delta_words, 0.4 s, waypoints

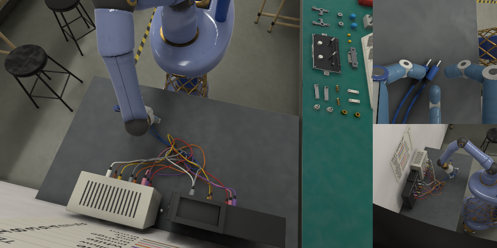R -157 783 382, -10 83 55, 78 -28 56, 31, tips 0 -23 133, 20 11 132, -21 12 133. Base. Camera 809, 2 92 39, 100 -2 0

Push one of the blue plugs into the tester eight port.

R right 4 down 2 near 6 tipnear 1 cw 27 open 1t500500500i499500500m500500500 B500500500
